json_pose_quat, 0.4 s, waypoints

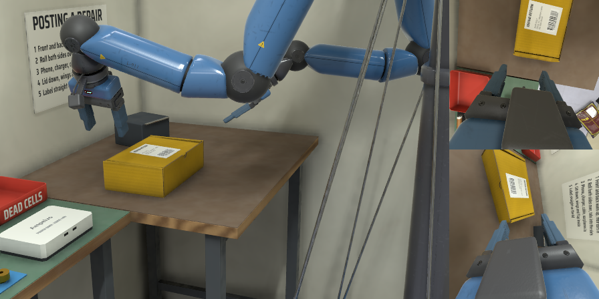R 421 -10 166, 70 47 -53, 59 4 81, 70. L 540 284 170, 12 -41 -90, -99 -10 -9, 70. Base. Camera -241 1262 492, 43 -85 -29, -89 -45 0
{"right": {"position": [0.421, -0.010, 0.166], "rotation": [0.161, 0.523, 0.702, 0.456], "gripper": 0.070}, "left": {"position": [0.540, 0.284, 0.170], "rotation": [0.113, 0.718, -0.661, 0.187], "gripper": 0.070}, "base": [0.000, 0.000, 0.000]}

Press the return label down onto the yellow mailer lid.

{"done": true}
